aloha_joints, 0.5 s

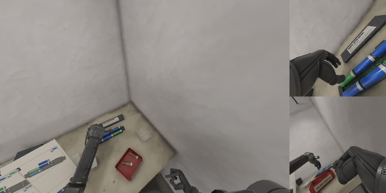R joints -48 15 -1 98 -28 57 101, 212 -137 84, 31 95 -8, 90 -26 34, 0, tips 17 37 68, 15 37 103, 5 36 63, -8 34 56, -19 33 50. L joints 7 11 -12 98 -22 -72 37, 517 267 57, 4 21 -98, -91 -41 -12, 30, tips 13 -18 104, 20 -61 105, 5 -61 105, -8 -34 56, -18 -33 50. Torso joints 825. Base. Camera 134 -13 703, 74 -11 -67, -15 -99 0
[0.117, 0.198, -0.215, 1.707, -0.381, -1.263, 0.647, 0.37, 0.013, -0.018, 0.104, 0.020, -0.061, 0.105, 0.005, -0.061, 0.105, -0.008, -0.034, 0.056, -0.018, -0.033, 0.050, -0.835, 0.259, -0.017, 1.714, -0.495, 0.995, 1.763, 0.00, 0.017, 0.037, 0.068, 0.015, 0.037, 0.103, 0.005, 0.036, 0.063, -0.008, 0.034, 0.056, -0.019, 0.033, 0.050, 0.825, 0.000, 0.000, 0.000]

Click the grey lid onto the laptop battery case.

[0.387, 0.203, -0.314, 1.373, -0.093, -1.061, 0.779, 0.87, 0.013, 0.002, 0.104, 0.020, -0.080, 0.105, 0.005, -0.081, 0.105, -0.008, -0.034, 0.056, -0.018, -0.033, 0.050, -0.835, 0.259, -0.017, 1.714, -0.495, 0.995, 1.763, 0.00, 0.017, 0.037, 0.068, 0.015, 0.038, 0.104, 0.005, 0.036, 0.063, -0.008, 0.034, 0.056, -0.019, 0.032, 0.050, 0.825, 0.000, 0.000, 0.000]
